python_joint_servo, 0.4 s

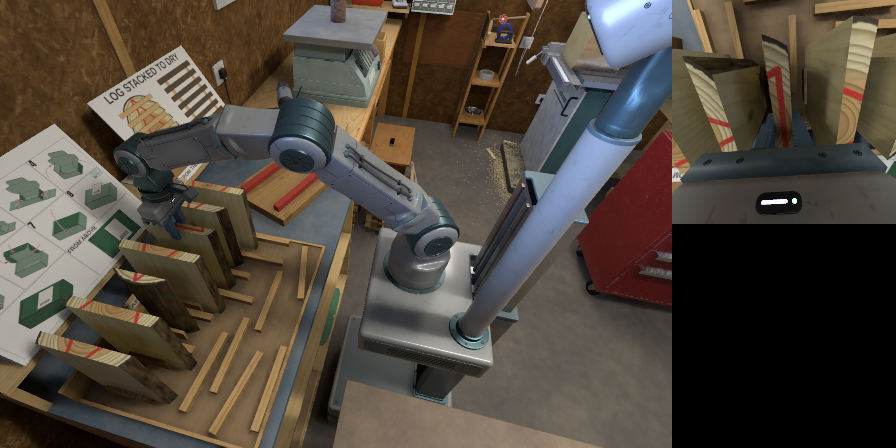R joints -26 41 -26 74 18 69 -1, 653 113 234, -1 0 -100, 0 100 0, 22. Torso joints 599. Base. Camera 160 547 844, 14 -67 -73, -97 -23 2
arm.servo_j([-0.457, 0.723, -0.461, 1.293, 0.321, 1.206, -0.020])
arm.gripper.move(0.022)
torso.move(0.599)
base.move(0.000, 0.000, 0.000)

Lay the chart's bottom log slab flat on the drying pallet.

arm.servo_j([-0.449, 0.670, -0.460, 1.252, 0.303, 1.292, -0.026])
arm.gripper.move(0.000)
